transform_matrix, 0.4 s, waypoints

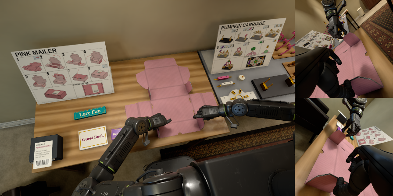R 337 -89 74, 6 23 -97, 21 95 24, 24, tips 14 16 89, 13 69 91, 5 37 62, -8 34 56, -18 33 50. L 338 116 75, 6 -24 -97, -21 94 -25, 25, tips 13 -15 89, 13 -69 91, 6 -37 63, -9 -33 55, -18 -33 50. Base. Camera 117 289 925, 41 -14 -90, -20 -98 6
right matrix: -0.976 0.209 0.059 0.337 0.217 0.948 0.230 -0.089 -0.008 0.238 -0.971 0.074; gripper: 0.024; thumb: 0.014 0.016 0.089; index: 0.013 0.069 0.091; middle: 0.005 0.037 0.062; ring: -0.008 0.034 0.056; little: -0.018 0.033 0.050
left matrix: -0.976 -0.210 0.063 0.338 -0.219 0.945 -0.244 0.116 -0.008 -0.251 -0.968 0.075; gripper: 0.025; thumb: 0.013 -0.015 0.089; index: 0.013 -0.069 0.091; middle: 0.006 -0.037 0.063; ring: -0.009 -0.033 0.055; little: -0.018 -0.033 0.050
base: 0.000 0.000 0.000

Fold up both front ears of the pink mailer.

right matrix: -0.886 0.410 0.218 0.349 0.464 0.781 0.418 -0.039 0.001 0.472 -0.882 0.061; gripper: 0.030; thumb: 0.013 0.009 0.090; ring: -0.009 0.034 0.055
left matrix: -0.890 -0.398 0.222 0.352 -0.456 0.779 -0.431 0.071 -0.002 -0.485 -0.875 0.060; gripper: 0.031; thumb: 0.013 -0.009 0.091; index: 0.013 -0.070 0.091; middle: 0.006 -0.037 0.062; ring: -0.009 -0.034 0.056
base: 0.001 -0.001 0.000
